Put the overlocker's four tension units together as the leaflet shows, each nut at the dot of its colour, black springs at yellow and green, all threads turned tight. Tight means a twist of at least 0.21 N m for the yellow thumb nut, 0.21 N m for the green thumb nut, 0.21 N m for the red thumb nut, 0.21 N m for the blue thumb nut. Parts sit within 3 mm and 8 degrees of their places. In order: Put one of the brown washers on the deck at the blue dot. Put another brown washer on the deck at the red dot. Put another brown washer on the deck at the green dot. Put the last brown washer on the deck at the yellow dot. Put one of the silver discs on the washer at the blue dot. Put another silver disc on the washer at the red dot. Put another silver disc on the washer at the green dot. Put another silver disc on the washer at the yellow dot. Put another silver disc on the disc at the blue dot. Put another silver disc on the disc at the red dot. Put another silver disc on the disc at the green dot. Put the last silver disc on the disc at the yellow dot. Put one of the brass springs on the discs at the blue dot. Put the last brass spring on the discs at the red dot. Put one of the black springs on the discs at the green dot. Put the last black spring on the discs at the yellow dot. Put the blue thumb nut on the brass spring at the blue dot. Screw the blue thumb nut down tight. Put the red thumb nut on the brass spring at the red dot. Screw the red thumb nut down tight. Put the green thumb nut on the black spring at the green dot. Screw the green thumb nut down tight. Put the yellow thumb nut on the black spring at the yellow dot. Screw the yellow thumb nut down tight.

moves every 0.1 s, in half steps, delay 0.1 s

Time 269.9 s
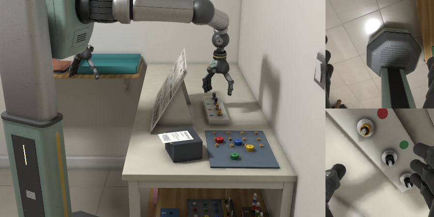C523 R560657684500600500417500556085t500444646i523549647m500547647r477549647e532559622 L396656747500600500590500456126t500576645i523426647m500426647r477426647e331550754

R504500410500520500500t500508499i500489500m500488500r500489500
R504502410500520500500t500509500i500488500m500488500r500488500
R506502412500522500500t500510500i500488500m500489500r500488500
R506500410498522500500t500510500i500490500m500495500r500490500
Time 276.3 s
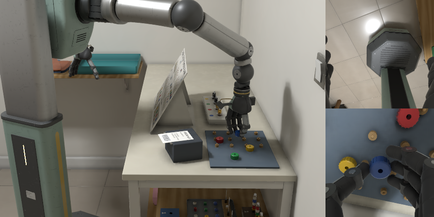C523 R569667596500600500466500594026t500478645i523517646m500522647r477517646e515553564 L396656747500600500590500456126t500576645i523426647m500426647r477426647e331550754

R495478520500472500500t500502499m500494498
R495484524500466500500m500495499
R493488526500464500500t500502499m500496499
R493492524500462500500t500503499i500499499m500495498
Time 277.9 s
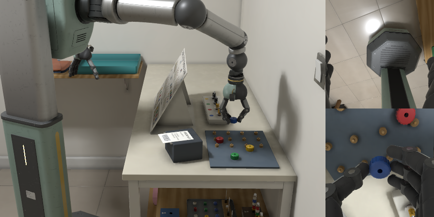C523 R566661613500600500402500522026t500477645i523518646m500521647r477517646e518552568 L396656747500600500590500456126t500576645i523426647m500426647r477426647e331550754

R495496514500464500500t500507498i500497500m500493498r500497500
R495494514500464500500t500508498m500493498
R495494514500464500500t500507498
R497496514500464500500t500504499i500500499m500494498
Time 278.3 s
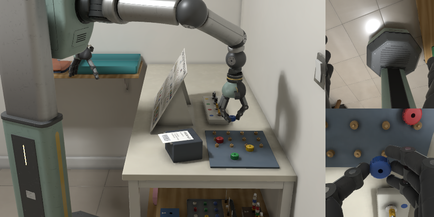C523 R565661617500600500400500491025t500479645i523515646m500521647r477515646e519552570 L396656747500600500590500456126t500576645i523426647m500426647r477426647e331550754

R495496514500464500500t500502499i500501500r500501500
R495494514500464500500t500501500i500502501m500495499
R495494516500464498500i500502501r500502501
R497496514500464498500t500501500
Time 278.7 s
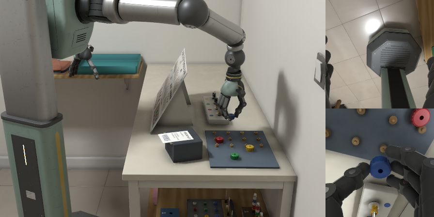C523 R565660620500600500407500464026t500478645i523516646m500522647r477516646e520552572 L396656747500600500590500456126t500576645i523426647m500426647r477426647e331550754

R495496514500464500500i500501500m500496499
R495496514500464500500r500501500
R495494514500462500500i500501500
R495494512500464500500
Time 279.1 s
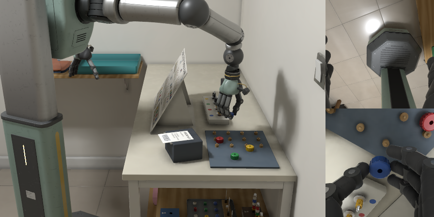C523 R564660623500600500420500440026t500477645i523517646m500521647r477517647e521552573 L396656747500600500590500456126t500576645i523426647m500426647r477426647e331550754

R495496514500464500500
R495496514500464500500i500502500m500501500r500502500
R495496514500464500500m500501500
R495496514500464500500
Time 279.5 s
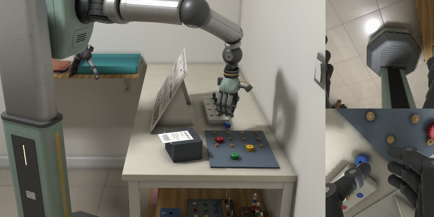C523 R564659626500600500439500421022t500479645i523519646m500519646r477518647e522553575 L396656747500600500590500456126t500576645i523426647m500426647r477426647e331550754

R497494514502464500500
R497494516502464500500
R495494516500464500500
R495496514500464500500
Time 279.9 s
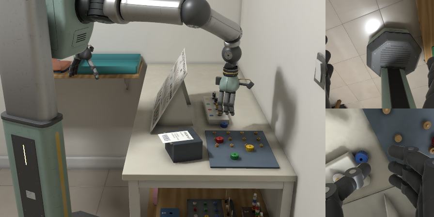C523 R563659630500600500463500407022t500479645i523520646m500519646r477519647e523553577 L396656747500600500590500456126t500576645i523426647m500426647r477426647e331550754

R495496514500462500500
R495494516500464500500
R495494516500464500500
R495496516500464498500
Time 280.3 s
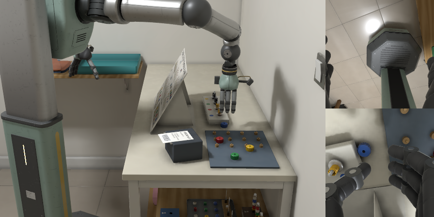C523 R563658634499600500490500400022t500479645i523520646m500519646r477519647e524554579 L396656747500600500590500456126t500576645i523426647m500426647r477426647e331550754

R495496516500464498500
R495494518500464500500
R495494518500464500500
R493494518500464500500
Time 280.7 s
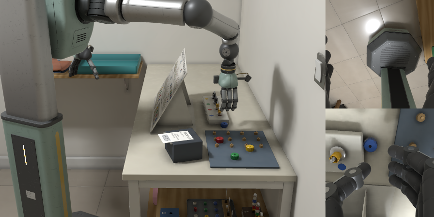C523 R562658638500600500518500402022t500479645i523520646m500519646r477519647e525554581 L396656747500600500590500456126t500576645i523426647m500426647r477426647e331550754

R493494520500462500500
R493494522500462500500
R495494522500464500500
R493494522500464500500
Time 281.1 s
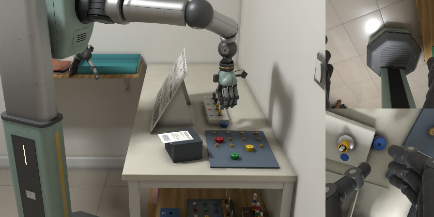C523 R561657642500600500544500410022t500479645i523520646m500519646r477519647e526555583 L396656747500600500590500456126t500576645i523426647m500426647r477426647e331550754

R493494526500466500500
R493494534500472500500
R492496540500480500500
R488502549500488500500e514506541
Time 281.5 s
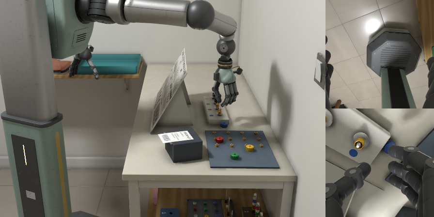C523 R560656649500600500564500423022t500479645i523520646m500519646r477519647e527557588 L396656747500600500590500456126t500576645i523426647m500426647r477426647e331550754

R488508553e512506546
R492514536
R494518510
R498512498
